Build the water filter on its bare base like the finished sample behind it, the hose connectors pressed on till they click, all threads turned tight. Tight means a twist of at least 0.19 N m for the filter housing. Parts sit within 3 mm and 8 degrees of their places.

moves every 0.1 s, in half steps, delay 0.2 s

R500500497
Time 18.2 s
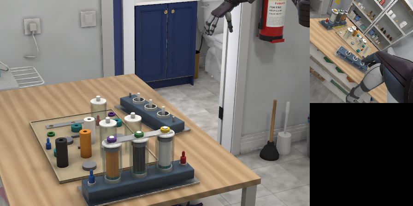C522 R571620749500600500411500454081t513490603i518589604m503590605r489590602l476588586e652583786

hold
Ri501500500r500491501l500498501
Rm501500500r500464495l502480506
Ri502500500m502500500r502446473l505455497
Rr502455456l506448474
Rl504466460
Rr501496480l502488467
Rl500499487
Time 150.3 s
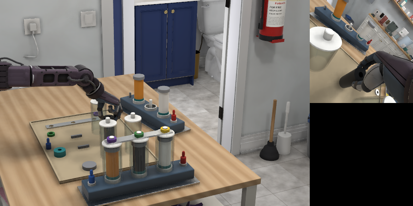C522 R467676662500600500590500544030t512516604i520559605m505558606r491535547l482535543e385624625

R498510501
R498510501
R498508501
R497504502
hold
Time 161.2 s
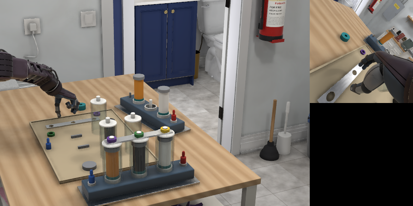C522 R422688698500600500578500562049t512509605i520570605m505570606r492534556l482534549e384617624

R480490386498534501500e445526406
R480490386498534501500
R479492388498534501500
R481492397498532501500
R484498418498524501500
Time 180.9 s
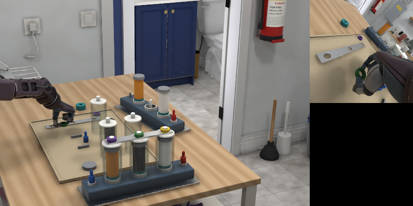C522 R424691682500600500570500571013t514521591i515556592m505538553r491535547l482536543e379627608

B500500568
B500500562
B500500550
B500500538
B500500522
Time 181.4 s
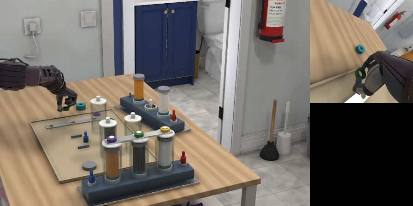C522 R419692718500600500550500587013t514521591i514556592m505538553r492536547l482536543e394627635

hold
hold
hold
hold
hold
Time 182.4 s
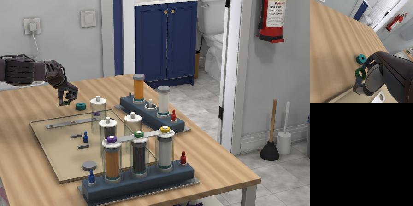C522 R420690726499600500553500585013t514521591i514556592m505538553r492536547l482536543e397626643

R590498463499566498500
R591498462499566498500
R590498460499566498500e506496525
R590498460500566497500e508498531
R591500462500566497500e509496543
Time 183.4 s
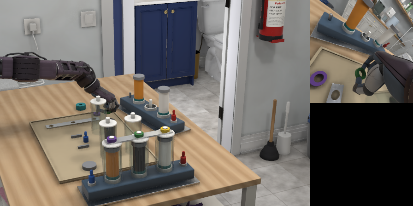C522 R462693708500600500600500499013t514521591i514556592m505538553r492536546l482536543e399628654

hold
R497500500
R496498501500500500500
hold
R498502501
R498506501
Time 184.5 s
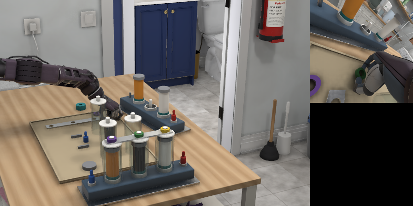C522 R464700707500600500600500493013t514521591i514556592m505538553r492536546l482536543e400632659

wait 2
R497500500t500504499i501494498
R497498500t500501499i500498499
Rt500499500i500501500
R497492500t500496500i500503500
R497472500t499494500i499505500
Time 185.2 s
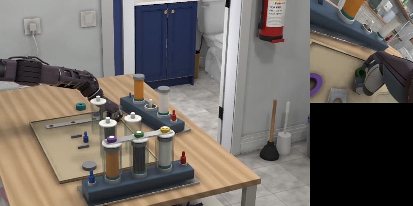C522 R464701707500600500600500493013t515521591i514557591m505538553r492536546l482536543e400633659

R497448500500498500500t498485502i498515501m500499504r500499503l500498502
R493422500501490502500t498489502i498512502m500498506l501497503
R484414499500480500500t499493501i499508501m500499507r500498506l500499503
R472436499500460500500m500500505r500499503l500499502e489470446
R462470496500442500500m500501504l500501503
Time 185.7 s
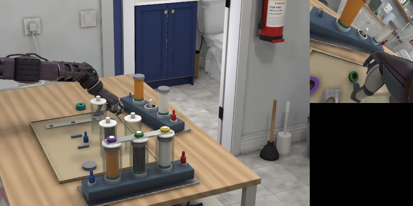C522 R463691707500600500600500498033t513507592i512570593m505536557r492535549l482533545e400629656

R456492495501432502500r500500502
R455498496502430499500l500500502
R456500498502432499500
R454502499500432500500r500500502l500500501
R454504499500430500500
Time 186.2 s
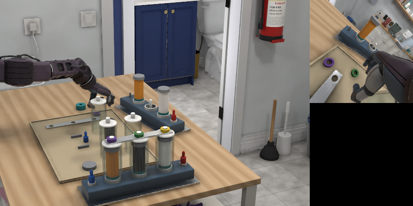C522 R454685706500600500589500545034t513507592i512571593m505537562r492534553l482534548e397626642

R455506496500430500500r500500502l501500501
R456510495500430500500l501499501
R455512496500430500500
R456512498500430500500
R454512499500430500500
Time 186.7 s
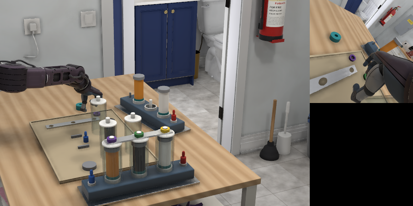C522 R444687705500600500550500586034t513507592i512571593m505537562r492534555l482533550e394628634

R456512498500430500500e506502508
R454512499500430500500
R457510499500432500500
R459512498500434500500
R466514498500446500500
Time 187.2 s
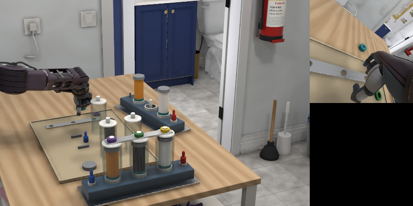C522 R434690705500600500494500600034t513507592i512571593m505537562r492534556l482533550e394630634

R473516497500460500500
R484512499500478500500
hold
hold
hold
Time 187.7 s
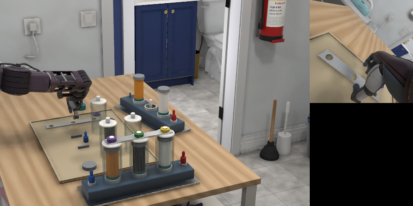C522 R428693704500600501461499592034t513507592i512571593m505537562r492534556l482533550e395632638

R496512501t501506498i501495498
R496526501
R494536499t500505499
R496534501i500499500
R497526500t499504500i500497500m500500499r500500499l500500499
R497516500t500501500i500500501m500500501r499500500l500500501
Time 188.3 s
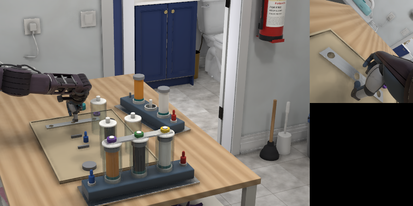C522 R427697704500600501460499592026t514513591i513566591m505537562r492534556l482533550e395634639

R497508500t500502500i500497500m500499500r500500499l500500499
Rt500499500i500500501m500500501r500500501l500500501
Rt500499500i500499500
hold
hold
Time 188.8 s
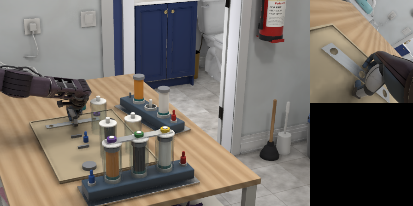C522 R427701704500600501461499592024t513514591i513564592m505537563r492534556l482533550e396635639

Rt501504500i501495500r500500499
hold
Rt501504500i501495500
Ri500495500
Rt500502500i500495500
Rt499498500i500495500
Rt499499500i500499500
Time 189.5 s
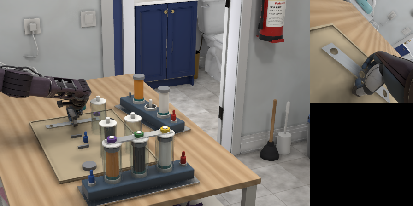C522 R427701704500600501461499592017t514518591i514559592m505537563r492534555l482533550e395635639

Rt500502499i501497499m500500498r500500499l500500499
Rt501507498i501495497m500500497r500500497l501500498
Rt501507498i501494497
Rt501508498i501492497m500500497l501500498
Rm500500497r500500498l501500498
Rr500500498
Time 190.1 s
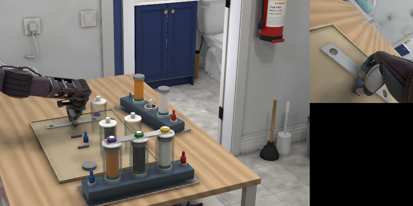C522 R427702704500600501461499592014t514520590i515556591m505537560r492534553l482533549e396635639

Rm500500497r500500498l500500498
Rr500500498l500500498
hold
Rm500500498r500500498l500500498
R498496501
R498490504
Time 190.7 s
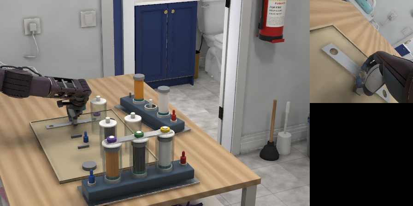C522 R427701704500600501461499592014t514520591i514556592m505537556r492533550l482533545e395635639

R499480508498504501500m500501498r500501499l500501499
R500468517500508500500
R501466529499516498500
R503468540500522500500
R503476550500526500500t500507497r499501499l500501499
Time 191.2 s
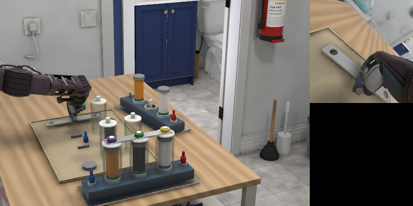C522 R427697706500600500464500593014t514520591i514556592m505538553r492534548l482534544e396634639

R504482559500530500500
R504488566500534500500
R503492568500536500500
R503498568500536497500
R504498566500536497500e511484542
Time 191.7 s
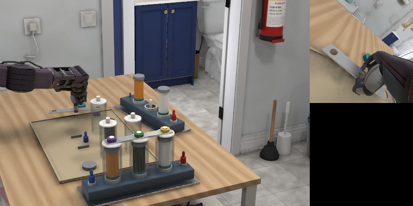C522 R429693720499600500487500599014t514520591i514556592m505538553r491535547l482535543e397632644

R506500568502536499500
R506498568500536500500
R503500568500534500500
R503500568500534500500
R503500565500536500500
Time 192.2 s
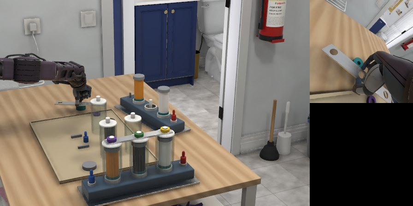C522 R431693736500600500517500599014t514520591i514556592m505538553r491535547l482535543e400629655

R504500566502536499500
R504500566502536499500
R504502566500536500500
R505500564500536500500
R503502560499534498500t499507497r500501500e485490574
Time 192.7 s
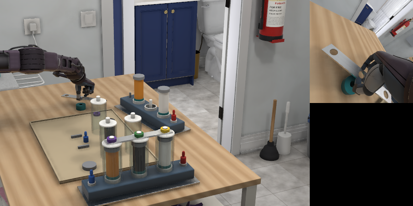C522 R432694752499600500545500589014t514520591i514556592m505538553r491535547l482535543e400626671

R503502555500530497500
R502504546502524499500
R501512534500518500500
R499518523500512500500
R498516514500508500500
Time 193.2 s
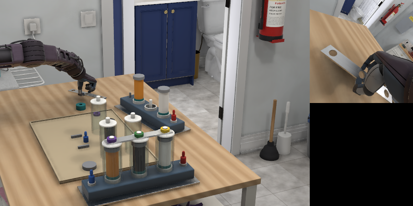C522 R434695765499600500565500576014t514520591i514556592m505538553r491536547l482535543e397626688

hold
hold
R497500500
hold
R497498500
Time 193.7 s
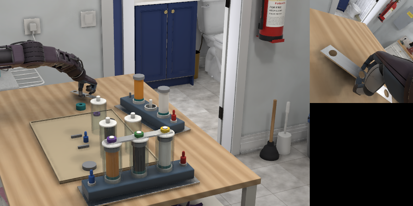C522 R434698768499600500569501572014t514520591i514556592m505538553r491536547l482535543e395628693

R497498500
R497500500
R497506500
R497508500
R497510500
R497510500
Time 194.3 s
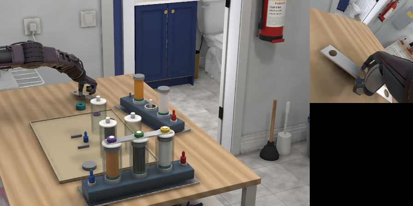C522 R434699768499600500569501573014t513520591i514556592m505538553r491536547l482535543e395629693

R497510500
R497508500
R497508500
R496508501
R496508501
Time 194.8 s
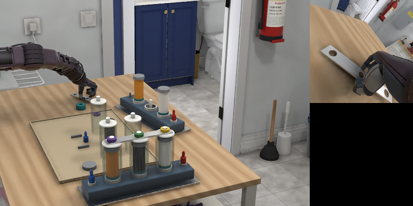C522 R434702768499600500569501573014t513520591i514556592m505538553r491536547l482535543e395631693

hold
R497502500
hold
hold
R497500500t500503499i501496499
R497498500t500500501i500499500
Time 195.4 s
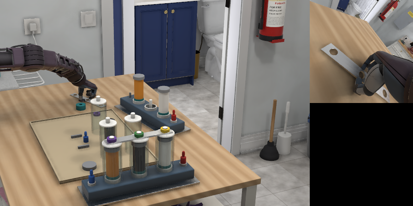C522 R434703768499600500569501573014t514520591i514556592m505538553r491536547l482535543e395632694

Rt500498500i500502500
R496494498t499495500i499505500
R492476496500502497500t499493500i499508499m500499502r500500501l500500501
R486452491t500496499m500499506r500499504l501498502
R470428480500506500500i500503499m500499507r500499503l501498504
R453414470500510500500m500499506r500499505l500499503e514442445
R443404463500514500500i500499500m500500504r500500503l500500502
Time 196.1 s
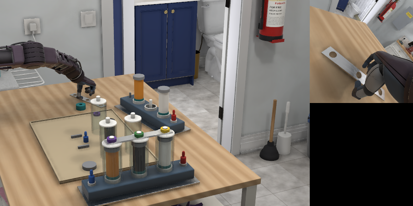C522 R432698767500600500570500572024t513514591i513564591m505537556r491535549l482534544e396628692

R439400461500514500500t500501500m500500503r500500503l500501503
R439400461498514501500
R437402462498512501500r500500502l500500501
R437400462498514501500l500500501e491438457
R439400461498514501500e487438462
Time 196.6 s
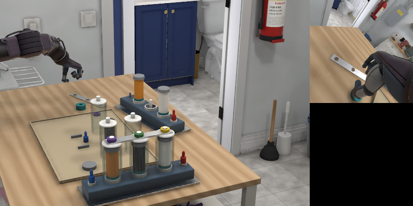C522 R419675758500600500577499564022t513515590i514563591m505536562r491535554l482534549e398614678

R439400461498514501500r500499501e481432464
R437402462498512501500e478436467
R439404461498512501500e475438469
R443408463498512501500e467432472
R450426470498512501500e464432479
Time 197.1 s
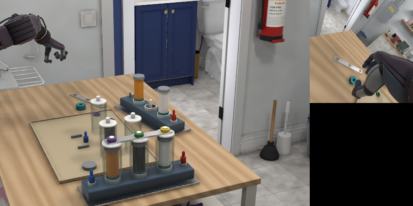C522 R405652749500600501584499555022t513515590i514563591m505536562r492534555l482534549e394599669

R461448477498510501500e466442485
R476474488e478466491
hold
R497498500
hold
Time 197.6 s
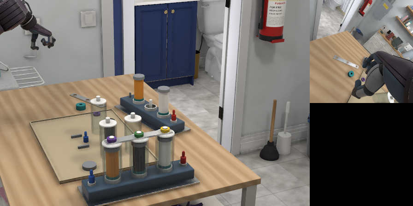C522 R396638743500600500587500549022t513515590i514563591m505536562r492534555l482534549e387585664

hold
B499499500
B497495500
B495490500
B492484500
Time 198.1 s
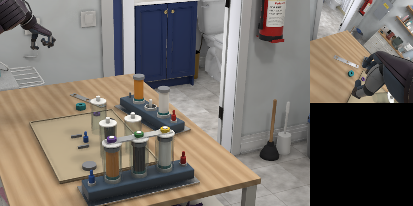C522 R396638743500600500587500549022t513515590i514563591m505536562r492534555l482534549e387585664

B488479500
B485473500
B483468500
B481464500
B478459500
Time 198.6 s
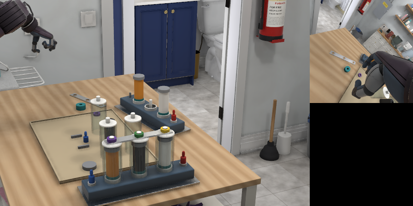C522 R400638731500600500587500549022t513515590i514563591m505536562r492534555l482534549e390585654

B475455500
B473451500
B471448500
B470445500
B468442500
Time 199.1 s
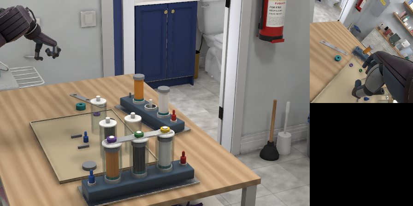C522 R408638706500600500587500549022t513515590i514563591m505536562r492534555l482534549e397585630

B467439500
B465436500
B465436500
B464435500
B464434500
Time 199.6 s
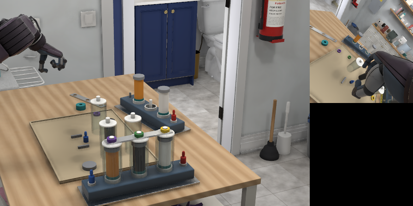C522 R419638671499600500587500549022t513515590i514563591m505536562r492534555l482534549e408585596

B464433500
B463433500
B464435500
B465436500
B466437500
